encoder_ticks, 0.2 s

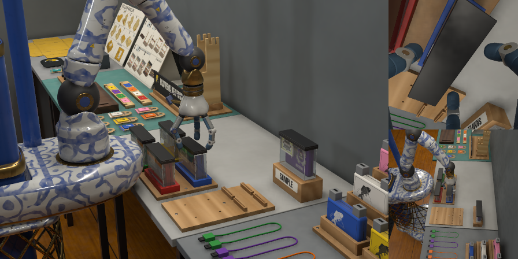R joints -5 15 -8 132 4 33 -5, 386 -11 119, -1 0 -100, 100 0 -1, 80, tips 0 -48 147, 41 24 146, -42 24 146. Torso joints 548. Base. Camera -230 -1540 780, 35 87 -35, 92 -39 -4
1990,2221,1960,3555,2090,2421,1986,80,0,-48,147,41,24,146,-42,24,146,548,0,0,2048

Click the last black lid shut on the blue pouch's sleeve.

1989,2221,1960,3557,2090,2418,1987,72,0,-42,147,37,21,146,-37,22,146,548,0,0,2048
